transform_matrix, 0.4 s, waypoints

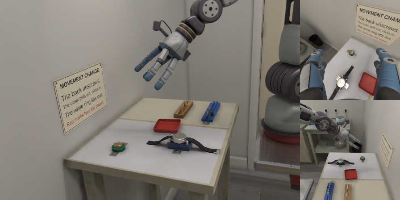R 710 307 219, 58 47 -66, 60 -80 -5, 126, tips 18 -74 147, 18 74 147, -18 74 147, -18 -74 147. Camera 388 1004 417, 39 -86 -33, -92 -39 -9
matrix: 0.551 0.595 0.585 0.710 0.366 -0.802 0.472 0.307 0.750 -0.046 -0.660 0.219; gripper: 0.126; thumb: 0.018 -0.074 0.147; index: 0.018 0.074 0.147; middle: -0.018 0.074 0.147; ring: -0.018 -0.074 0.147

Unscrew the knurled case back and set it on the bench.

matrix: 0.646 0.720 0.253 0.621 0.671 -0.694 0.262 0.320 0.364 0.000 -0.931 0.109
